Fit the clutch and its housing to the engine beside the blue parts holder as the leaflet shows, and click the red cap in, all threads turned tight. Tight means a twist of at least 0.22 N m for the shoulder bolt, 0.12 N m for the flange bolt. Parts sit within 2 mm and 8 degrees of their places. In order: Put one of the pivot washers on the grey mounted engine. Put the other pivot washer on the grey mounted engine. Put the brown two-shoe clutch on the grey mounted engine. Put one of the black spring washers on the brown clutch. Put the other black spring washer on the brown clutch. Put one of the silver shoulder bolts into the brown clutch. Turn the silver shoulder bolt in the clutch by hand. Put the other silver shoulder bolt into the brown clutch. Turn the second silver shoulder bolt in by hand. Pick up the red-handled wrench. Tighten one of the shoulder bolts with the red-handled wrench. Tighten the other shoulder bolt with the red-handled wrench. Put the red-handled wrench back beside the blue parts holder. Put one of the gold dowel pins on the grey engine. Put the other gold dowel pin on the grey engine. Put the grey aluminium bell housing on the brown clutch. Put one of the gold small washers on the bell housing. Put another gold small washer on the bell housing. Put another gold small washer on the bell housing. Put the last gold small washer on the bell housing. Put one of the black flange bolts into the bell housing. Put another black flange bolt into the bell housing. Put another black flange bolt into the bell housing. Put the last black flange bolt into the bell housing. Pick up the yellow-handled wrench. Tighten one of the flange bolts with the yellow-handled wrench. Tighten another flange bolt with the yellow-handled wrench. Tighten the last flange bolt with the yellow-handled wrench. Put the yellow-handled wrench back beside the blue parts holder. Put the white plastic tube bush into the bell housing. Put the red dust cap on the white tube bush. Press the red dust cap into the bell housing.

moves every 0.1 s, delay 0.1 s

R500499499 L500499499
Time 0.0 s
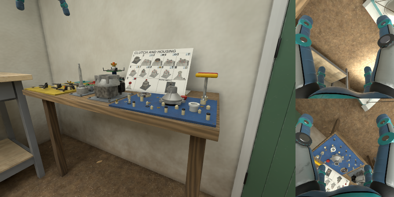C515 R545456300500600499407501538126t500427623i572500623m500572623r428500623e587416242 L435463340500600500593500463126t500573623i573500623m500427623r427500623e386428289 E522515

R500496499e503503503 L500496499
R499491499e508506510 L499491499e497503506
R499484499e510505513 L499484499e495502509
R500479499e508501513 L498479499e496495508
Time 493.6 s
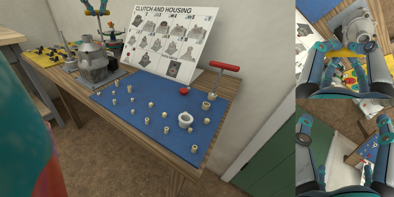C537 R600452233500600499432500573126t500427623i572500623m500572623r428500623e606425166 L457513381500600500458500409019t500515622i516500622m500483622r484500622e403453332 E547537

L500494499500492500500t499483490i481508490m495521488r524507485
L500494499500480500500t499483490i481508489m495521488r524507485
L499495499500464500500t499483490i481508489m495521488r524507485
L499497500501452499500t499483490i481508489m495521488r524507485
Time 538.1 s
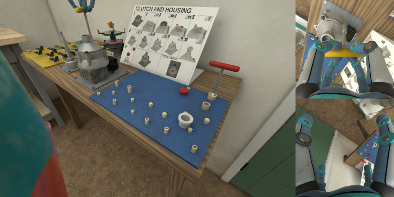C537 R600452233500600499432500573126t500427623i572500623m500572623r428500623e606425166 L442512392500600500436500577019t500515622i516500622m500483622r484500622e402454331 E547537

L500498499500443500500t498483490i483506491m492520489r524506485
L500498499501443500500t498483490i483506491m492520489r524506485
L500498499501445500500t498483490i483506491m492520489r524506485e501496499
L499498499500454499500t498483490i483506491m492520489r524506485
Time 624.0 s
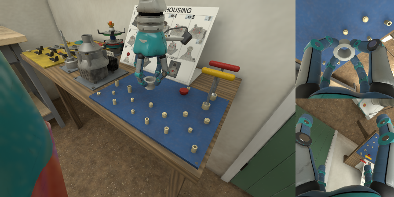C537 R600452233500600499432500573126t500427623i572500623m500572623r428500623e606425166 L502549329500600499579499439033t500522623i523500623m500476622r477500623e436474348 E547537

L466480528501500501500
L460477534
L456475537
L456474537
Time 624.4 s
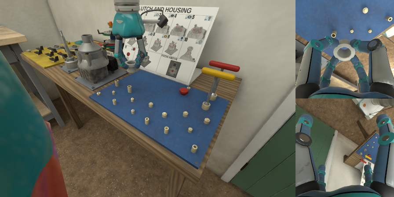C537 R600452233500600499432500573126t500427623i572500623m500572623r428500623e606425166 L487541342500600500579500439033t500522623i523500623m500476622r477500623e420465343 E547537

L459475534
L464478531
L471482525
L476486519
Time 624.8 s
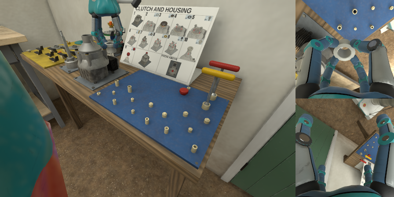C537 R600452233500600499432500573126t500427623i572500623m500572623r428500623e606425166 L470531356500600500579500439033t500522623i523500623m500476622r477500623e405455334 E547537

L478487518
L476486519
L470483524
L465481529500499501500
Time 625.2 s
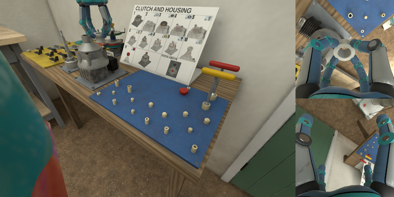C537 R600452233500600499432500573126t500427623i572500623m500572623r428500623e606425166 L460526365500600500579500439033t500522623i523500623m500476622r477500623e400451329 E547537

L465482529
L469486526
L478492518
L487497511
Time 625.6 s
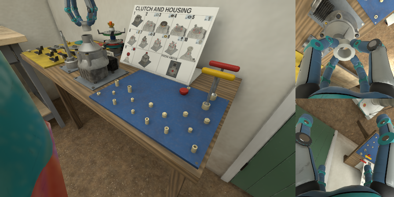C537 R600452233500600499432500573126t500427623i572500623m500572623r428500623e606425166 L446519377500600500579500439033t500522623i523500623m500476622r477500623e397449325 E547537

L493499505
L496499502
L498499501
hold
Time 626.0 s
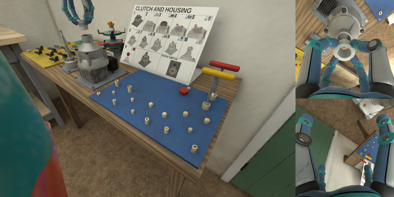C537 R600452233500600499432500573126t500427623i572500623m500572623r428500623e606425166 L444519379500600500579500439033t500522623i523500623m500476622r477500623e397449325 E547537

hold
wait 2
L501505499
L501511499
L501513500
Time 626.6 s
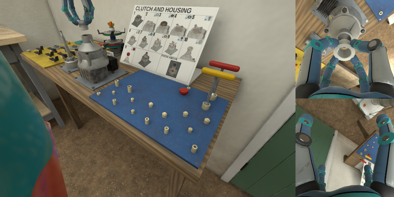C537 R600452233500600499432500573126t500427623i572500623m500572623r428500623e606425166 L444520379500600500580500439033t500522623i523500623m500476622r477500623e397449326 E547537

L500511500
L500506499500500499500
hold
hold
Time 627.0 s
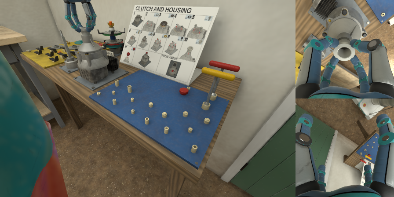C537 R600452233500600499432500573126t500427623i572500623m500572623r428500623e606425166 L444525379500600500580500439033t500522623i523500623m500476622r477500623e398450326 E547537

hold
L500504499
L500509499
L500510499
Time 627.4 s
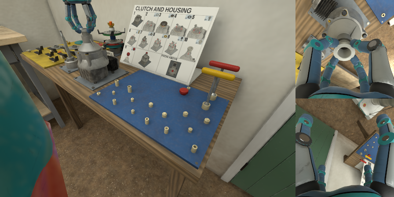C537 R600452233500600499432500573126t500427623i572500623m500572623r428500623e606425166 L444527379500600500580500439033t500522623i523500623m500476622r477500623e398450327 E547537

L500507499
L500504499
hold
hold
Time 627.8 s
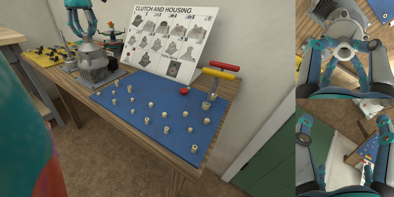C537 R600452233500600499432500573126t500427623i572500623m500572623r428500623e606425166 L444529379500600500580500439033t500522623i523500623m500476623r477500623e398451327 E547537

hold
Lt500493497i489500496m500510496r510500496
Lt500501500i499500500m500501500r501500500
Lt500502500i501500500m500499500r499500500
Lt500503500i503500500m500498500r498500500
Lt500503500i503500500m500497500r497500500
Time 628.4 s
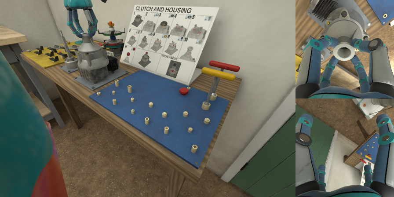C537 R600452233500600499432500573126t500427623i572500623m500572623r428500623e606425166 L444530379500600500580500439037t500524623i525500623m500474623r475500623e398451327 E547537

Lt500506500i506500500m500494500r493500500
Lt500506500r494500500
Lm500497500
hold
